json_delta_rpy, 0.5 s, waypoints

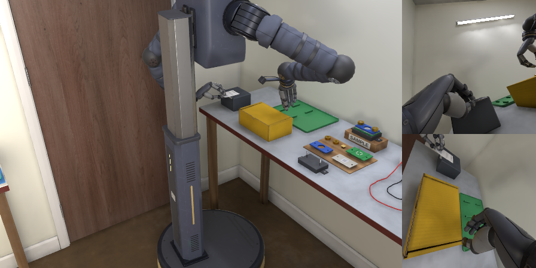R 371 -39 134, 13 -13 -98, 48 87 -5, 12, tips 15 33 125, 21 61 125, 4 61 125, -13 61 122, -27 63 109. L 247 321 82, 83 -42 -37, -42 -4 -91, 0, tips 16 -39 123, 22 -50 125, 4 -53 125, -13 -55 122, -28 -51 109. Base. Camera -636 -1386 911, 35 80 -48, 91 -42 -4

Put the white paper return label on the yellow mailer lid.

{"right": {"position": {"x": -0.2, "y": 0.3, "z": 0.2}, "grip": 0.14, "thumb": {"thumb_x": 0.2, "thumb_y": 0.0, "thumb_z": 0.0}, "index": {"index_x": 0.0, "index_y": 0.0, "index_z": 0.3}, "middle": {"middle_x": 0.0, "middle_y": -0.4, "middle_z": 0.3}, "ring": {"ring_x": 0.0, "ring_y": -0.1, "ring_z": 0.0}, "little": {"little_x": -0.1, "little_y": -0.1, "little_z": 0.0}}, "left": {"position": {"x": 2.1, "y": 0.5, "z": 7.9}, "rotation": {"roll": -0.2, "pitch": 0.3, "yaw": 0.0}, "thumb": {"thumb_x": 0.8, "thumb_y": -9.9, "thumb_z": -3.6}, "index": {"index_x": -1.4, "index_y": 7.9, "index_z": -3.0}, "middle": {"middle_x": 1.0, "middle_y": 5.8, "middle_z": -1.8}, "ring": {"ring_x": 0.2, "ring_y": 1.6, "ring_z": -1.1}, "little": {"little_x": 1.0, "little_y": 0.9, "little_z": 0.0}}}
